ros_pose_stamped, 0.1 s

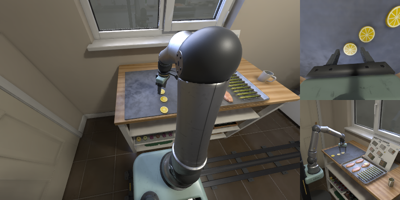R 480 -13 36, -1 0 -100, -77 64 0, 66. Base. Head -8 51. Camera 8 139 518, 63 -9 -77, -15 -99 0
pose: {position: {x: 0.4803, y: -0.0132, z: 0.0365}, orientation: {x: 0.426, y: -0.905, z: -0.001, w: 0.003}}
gripper: {position: 0.0662}
base: {forward: 0.0000, left: 0.0000, turn_left: 0.000}
head: {pan: -0.147, tilt: 0.885}

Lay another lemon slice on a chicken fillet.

pose: {position: {x: 0.4803, y: -0.0132, z: 0.0231}, orientation: {x: 0.426, y: -0.905, z: -0.001, w: 0.002}}
base: {forward: 0.0000, left: -0.0002, turn_left: 0.000}
